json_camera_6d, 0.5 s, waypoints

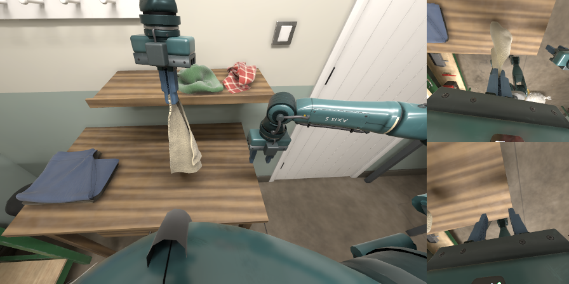R 157 58 537, -3 67 74, 100 1 3, 46. L -98 -103 370, -3 79 61, 99 12 -11, 3. Base. Head -12 46. Camera 1403, 0 -70 -72
{"right": {"position": [0.157, 0.058, 0.537], "rotation": [-0.014, -0.745, 0.667, 1.000, 0.008, 0.030], "gripper": 0.046}, "left": {"position": [-0.098, -0.103, 0.370], "rotation": [0.162, -0.602, 0.782, 0.986, 0.123, -0.110], "gripper": 0.003}, "base": [0.000, 0.000, 0.000], "head": [-0.202, 0.798]}

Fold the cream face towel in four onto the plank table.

{"right": {"position": [0.148, 0.056, 0.538], "rotation": [-0.247, -0.858, 0.450, 0.942, -0.104, 0.320], "gripper": 0.046}, "left": {"position": [-0.099, -0.106, 0.371], "rotation": [-0.150, -0.633, 0.759, 0.989, -0.087, 0.123], "gripper": 0.000}, "base": [0.000, 0.000, 0.000], "head": [-0.202, 0.798]}
